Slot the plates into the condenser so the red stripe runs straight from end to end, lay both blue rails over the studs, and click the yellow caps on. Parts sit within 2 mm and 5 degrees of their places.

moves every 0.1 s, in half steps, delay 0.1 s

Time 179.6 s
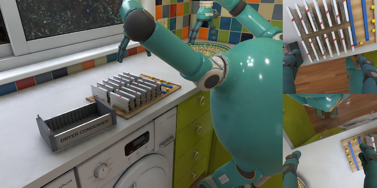C528 R577575519500600500411500454126t500425646i512574647m488574647e631544561 L492584489499600499589501546126t500575645i512426647m488426647e499539416

hold
R502492498e488510501 L502490498
R503472495502500502500e476514495 L501470496502500502500e496486493
R503454493e486490485 L503452493504500501500e504464489
R501450494502500502500e505464476 L501450494502500502500e520438487
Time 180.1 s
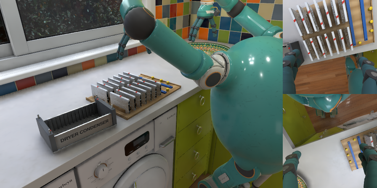C528 R577570519499600501411500454126t500425646i512574647m488574647e629546561 L493579488499600501589501546126t500575645i512426647m488426647e498538415

R502458500e517460476 L500458498e534422495
R499476506498500498500e520474479 L498478502498500498500e534426505
R494500511495500497500 L496502509495500497500
R494510510
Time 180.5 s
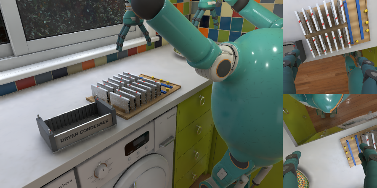C528 R577562518499600501411500454126t500425646i512574647m488574647e631538555 L493571488499600501589501546126t500575645i512426647m488426647e504523414

hold
L500496500
hold
E478500
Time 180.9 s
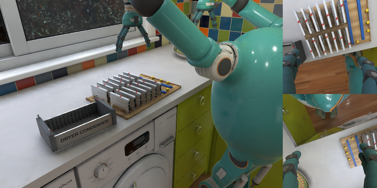C528 R576564519500600500411500454126t500425646i512574647m488574647e631539556 L492573489499600499589501545126t500575645i512426647m488426647e505521415

hold
hold
hold
hold
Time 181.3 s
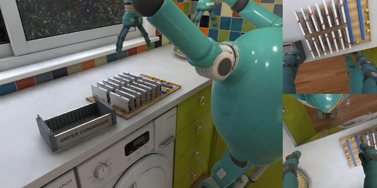C528 R577564519500600500411500454126t500425646i512574647m488574647e631539556 L492573489499600499589501546126t500575645i512426647m488426647e505521415

hold
hold
B502504502
B505512505
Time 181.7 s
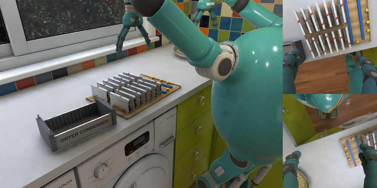C528 R577564519500600500411500454126t500425646i512574647m488574647e631539556 L492573489499600499589501546126t500575645i512426647m488426647e505521415

L496500499 B509520509
B512526511
B513530513
B512529512
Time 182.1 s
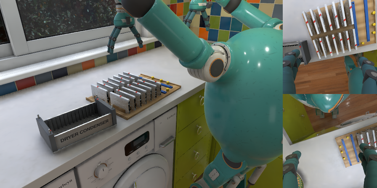C528 R565564517500600500412500452126t500425646i512574647m488574647e621539556 L481573485499600499588501548126t500575645i512426647m488426647e498521412

B510524511
B508518508
B504509504
hold
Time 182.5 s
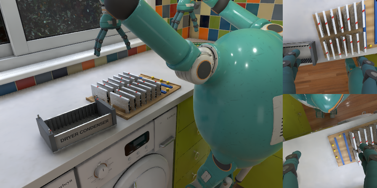C528 R552563515500600501414501449126t500425646i512574647m488574647e606539554 L469573479500600500586501551126t500575645i512426647m488426647e487521407

hold
hold
hold
hold
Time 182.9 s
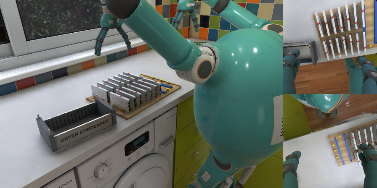C528 R553563515500600500414500449126t500425646i512574647m488574647e605539554 L471572480499600499586501551126t500575645i512426647m488426647e487521407

hold
hold
hold
R500500500 L500500500
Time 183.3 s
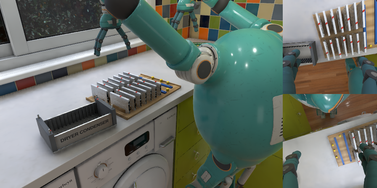C528 R553563515500600500414500449126t500425646i512574647m488574647e605539554 L470572480499600499586501551126t500575645i512426647m488426647e487521407

E500499
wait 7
R502500501 Lt500499500i500501500m500501500
R514502505e520492507 Lt500491500i500509500m500509500
R528504512e543482514 Lt500488500i500512500m500512500
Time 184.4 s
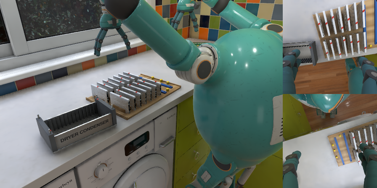C528 R553564515500600500414500449126t500425646i512574647m488574647e605539555 L470573480499600499586501551126t500574646i512427647m488427647e487521407

R551508523e569476522 Lt500489500i500511500m500511500
R571510530e583488529 Lt500492500i500511500m500511500
R580510534e584506531 Lt500493500i500511500m500511500
R581512536e581516530 Lt500494500i500511500m500511500
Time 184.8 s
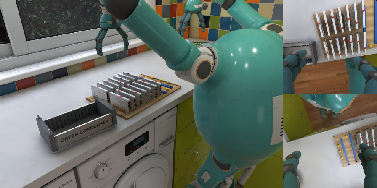C528 R565565520500600501414500449126t500425646i512574647m488574647e618535559 L470573480499600499586501551101t500561646i512442647m488442647e487521407

R581514536e583520527 Lt500494500i500511500m500511500
R581514536e586522523 Lt500494500i500511500m500511500
R580510534e582526517 Lt500493500i500511500m500511500
R580512534e572542518 Lt500492500i500511500m500511500
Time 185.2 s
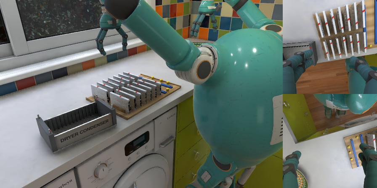C528 R583568528500600500414500449126t500425646i512574647m488574647e637540565 L470573480500600499586501551080t500553646i512456647m488456647e487521407

R564512528e551542515 Lt500491500i500512500m500512500
R530506513e522522507 Lt500491500i500512500m500512500
Lt500491500i500512500m500512500
R498498499 Lt500490500i500513500m500513500
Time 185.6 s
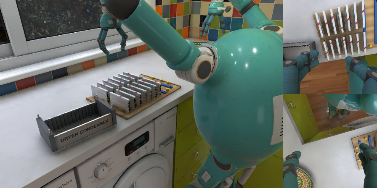C528 R594570532500600500414500449126t500425646i512574647m488574647e648547568 L470572480499600499586501551056t500543646i512469647m488469647e487522407

Lt500489500i500512500m500512500
Lt500488500i500506500m500506500
Lt500487499i500505499m500505499
Lt500487499
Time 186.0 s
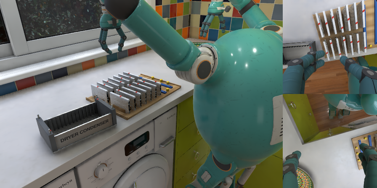C528 R593570532500600500414500449126t500425646i512574647m488574647e648547568 L470573480499600499586501551032t500529646i512481647m488481647e487521407

Lt500494498i500507498m500507498
Lt500498500i500501500m500501500
Lt500497500i500501500m500501500
L500500498t500489497i500506498m500506498
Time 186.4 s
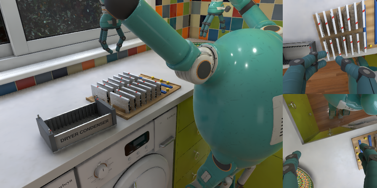C528 R593570532500600500414500449126t500425646i512574647m488574647e648546568 L470573480499600499586501551019t500521645i512485646m488485646e487521407

L497500497500498500500t500497501i500498501m500498501
L494500493500496500500t500501501
L491500488500494502500e504500489
L490500484500494502500e505500485
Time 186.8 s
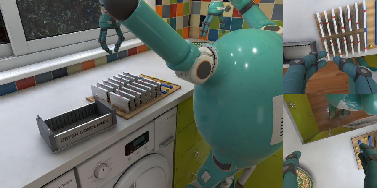C528 R593570532500600500414500449126t500425646i512574647m488574647e648546568 L469572479499600499585501552016t500517645i512484647m488484647e487522406

L489500482502494501500e502504481
L487502479502492501500e501508479
L486504477502490501500e501510477
L486506477500488502500e499512478
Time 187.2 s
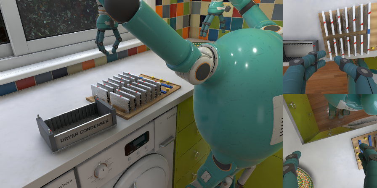C528 R593570532500600500414500449126t500425646i512574647m488574647e648546568 L466573474498600501582501557018t500518645i512483647m488483647e487523402

L486504475502488501500e498512476
L485510473502488500500e498514474
L488512474502488500500
L488514476502488500500
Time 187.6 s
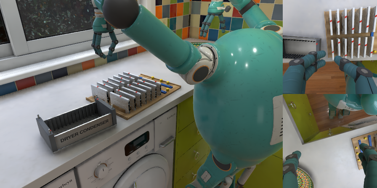C528 R593570532500600500414500449126t500425646i512574647m488574647e648546568 L463574469497600503576500565018t500518645i512483647m488483647e487526397

L491518478501488498500e492524477
L493520479501490498500e491528478
R500500500 L494522483501490498500e489528480
L497524486501492498500e488528484
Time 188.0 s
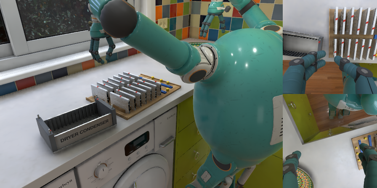C528 R593570532500600500414500449126t500425646i512574647m488574647e648546568 L461578464498600504571498571018t500518645i512483647m488483647e486531392

L500526492501494496500e487530489
L501528496501494496500e486530493
L504526499499494496500e485528495
L507524502e485526495
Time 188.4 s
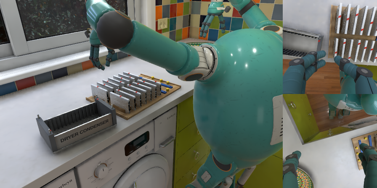C528 R593570532500600500414500449126t500425646i512574647m488574647e648547568 L461584462501600506566495575018t500518645i512483647m488483647e483537389

L510526506500498498500e484524502
L511524510e485522506
L511522512498500499500e483520508
L513520513e484518510
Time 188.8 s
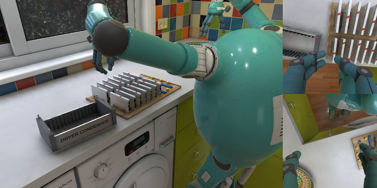C528 R593570532500600500414500449126t500425646i512574647m488574647e648547568 L463589463503600505565494576018t500518645i512483647m488483647e480542389

L515516513498502499500e486514512
L515516513e487512513
L513512511498502500500e490508511
L513510511497504503500e491504513
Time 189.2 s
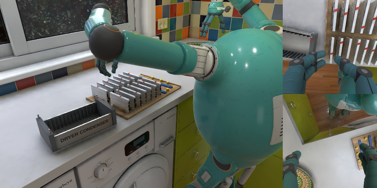C528 R593570532500600500414500449126t500425646i512574647m488574647e648547568 L466593466504600504566495575018t500518645i512483647m488483647e476545391

L513512511e491504513
L511506512499502502500e493502512
L509506510499502502500e492502510
L508506506497502503500
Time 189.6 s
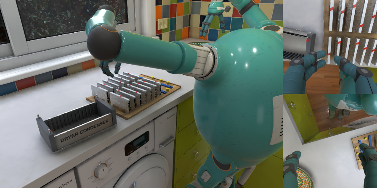C528 R593570532500600500414500449126t500425646i512574647m488574647e648546568 L469595468502600502568498574018t500518645i512483647m488483647e475546394

L508502506499502502500
L507502504499502502500
L505502503
L502502501
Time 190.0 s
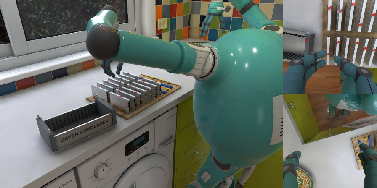C528 R593570532500600500414500449126t500425646i512574647m488574647e648547568 L470596470500600500569500573018t500518645i512483647m488483647e473546396

hold
hold
R508504506500506500500 L500516500
R520512516500514500500 L500534500
R536520528500526500500 L502546500
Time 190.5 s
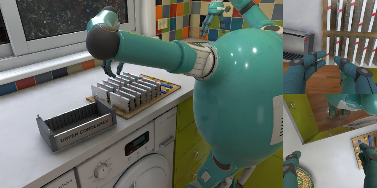C528 R594570533500600500413501451126t500425646i512574647m488574647e649547568 L470597470500600500569500573018t500518645i512483647m488483647e473546396

R546526538500534502500 L502550501
R553528543500538502500 L500540502
R556530544500540500500 L500526500
R554532545500540498500e588512473 L500512500
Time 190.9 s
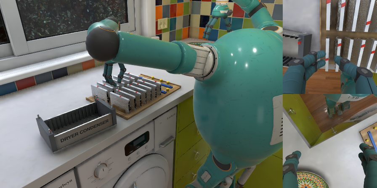C528 R603576540500600501404500472126t500425646i512574647m488574647e664551566 L471607470500600500569500573018t500518645i512483647m488483647e473547396

R554532545500540500500e588508464
R554530545500540500500e583504460
R554530545500538500500
R554530545500538500500
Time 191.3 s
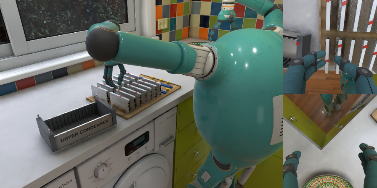C528 R615582550500600500400500502126t500425646i512574647m488574647e683553559 L470608470500600500569500573018t500518645i512483647m488483647e473547396

R554530545500540500500
R553530543500540500500
R549528542502536500500
R539522532502528500500
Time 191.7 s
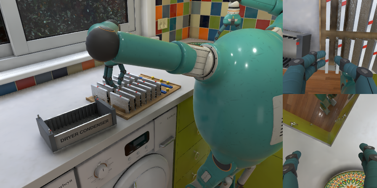C528 R627589559500600500405500531126t500425646i512574647m488574647e697552548 L471608470500600500569500573018t500518645i512483647m488483647e473547396

R526514521500518500500
R513506509500508500500
hold
hold
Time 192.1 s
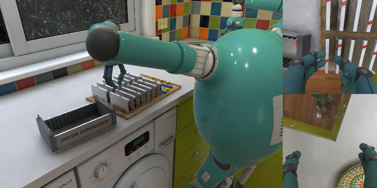C528 R633592564500600500411500545126t500425646i512574647m488574647e702549541 L471608470500600500569500573018t500518645i512483647m488483647e473547396

L500510498
L497522497
L495532495
L495538495500498502500
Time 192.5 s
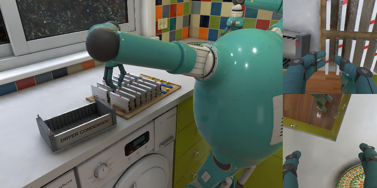C528 R633592564500600500411500545126t500425646i512574647m488574647e702549541 L470611470500600500569500573018t500518645i512483647m488483647e473547396

L497536497
L500530498500500500500t500496500i500505500m500505500
L502520500t500495500i500506500m500506500
L500512502t500495500i500506500m500506500
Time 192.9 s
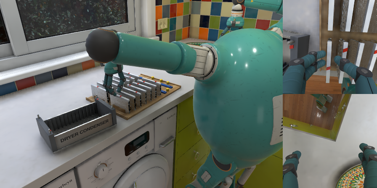C528 R633592564500600500411500545126t500425646i512574647m488574647e702549541 L470618469500600500568500573017t500518646i512484647m488484647e473548396

L500506502t500495500i500506500m500506500
Lt500495500i500506500m500506500
Lt500498499i500503499m500503499
Lt500493497i500506497m500506497
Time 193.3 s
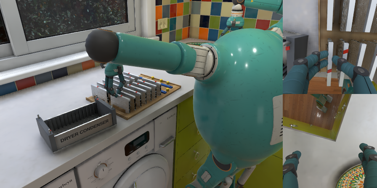C528 R633592564500600500411500545126t500425646i512574647m488574647e702549542 L470620469500600500568500573007t500513646i512489648m488489648e473548396

L500500500t500488494i500509495m500509495
L500488500t500486493i500510495m500510495
L500472500t500486494i500510496
R500500500 L498450499m500510496
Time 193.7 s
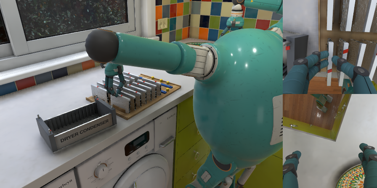C528 R633593564500600500411500545126t500425646i512574647m488574647e702549542 L470619469500600500568500573005t500512645i512490647m488490647e473548396

L495432495
L484420485500502500500
L471418472
L453434458498504500500
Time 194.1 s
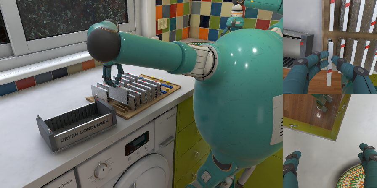C528 R633593564500600500411500545126t500425646i512574647m488574647e702549542 L468605468500600500569500573005t500512645i512490647m488490647e475547394

L437456445498506500500
L429478437500508500500e521504466
L426492431500508500500e521506466
L426498431500508500500e518504473
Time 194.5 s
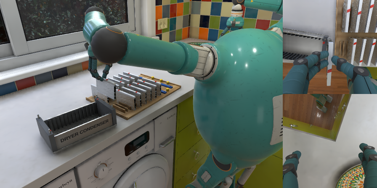C528 R633593564500600500411500545126t500425646i512574647m488574647e702549542 L456595456500600500571500570005t500512645i512490647m488490647e479547387

L426502433498508500500e514502480
L426502433498508500500e511502485
L429500435499508502500
L437500441499506502500
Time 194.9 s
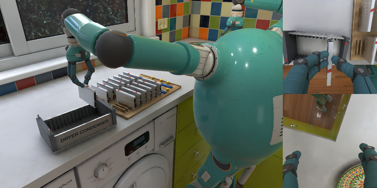C528 R633592564500600500411500545126t500425646i512574647m488574647e702549542 L440595442500600500576500566005t500512645i512490647m488490647e482547382

L448498453500504500500
L463500468500504500500
L477500481
L489500490
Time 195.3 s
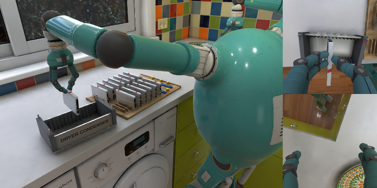C528 R633593564500600500411500545126t500425646i512574647m488574647e702549542 L429595431500600500578499563005t500512645i512490647m488490647e483547382

hold
hold
hold
L496520501495500495500
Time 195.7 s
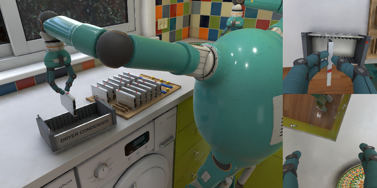C528 R633593564500600500411500545126t500425646i512574647m488574647e702549542 L427595430500600500578500562005t500512645i512490647m488490647e483547382

L493540504491502488500
L493544506491502490500
L497536503495500495500
L500526500
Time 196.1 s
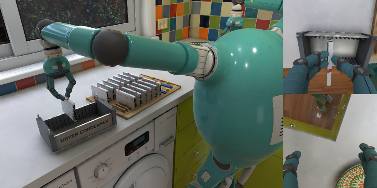C528 R633593564500600500411500545126t500425646i512574647m488574647e702549542 L426602430506600495579499562005t500512645i512490647m488490647e480547385

L500518500
L499512502
L497510505
L497514503502500501500
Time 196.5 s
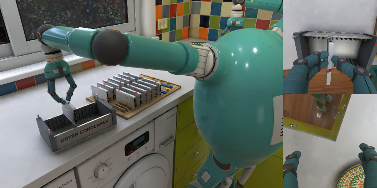C528 R633592564500600500411500545126t500425646i512574647m488574647e702549542 L426605430506600495579499562005t500512645i512490647m488490647e479547386

L500518500505500505500
L501522496508500506500
L501526496510500506500
L499524496
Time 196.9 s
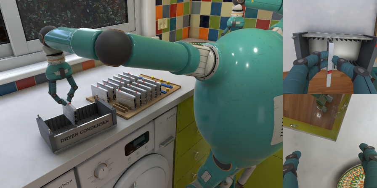C528 R634593564500600500411500545126t500425646i512574647m488574647e702549542 L427607430502600499579499562005t500512645i512490646m488490646e481547384

hold
hold
hold
hold
L498500499
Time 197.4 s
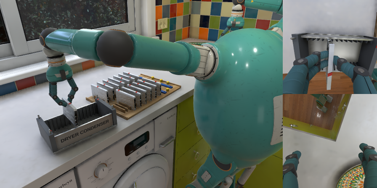C528 R633593564500600500411500545126t500425646i512574647m488574647e702549542 L427608430502600501579498562005t500512645i512491646m488491646e482547382

L498484499
L498466500e500506498
L500450500
L502454500
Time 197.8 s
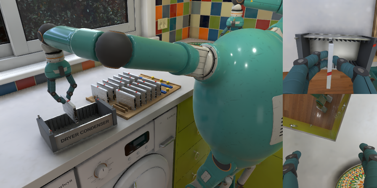C528 R633592564500600500411500545126t500425646i512574647m488574647e702549542 L426603430502600500579498562005t500512645i512490647m488490647e482547382

L500464500
L500482500
L500494500
hold
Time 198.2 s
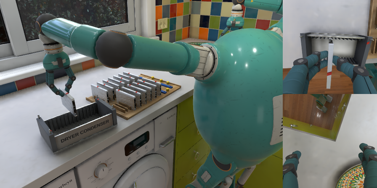C528 R633592564500600500411500545126t500425646i512574647m488574647e702549542 L427597429502600500579498562005t500512645i512490647m488490647e482547382

hold
L500522502493500496500
L499542504486500493500
L497546505486500495500
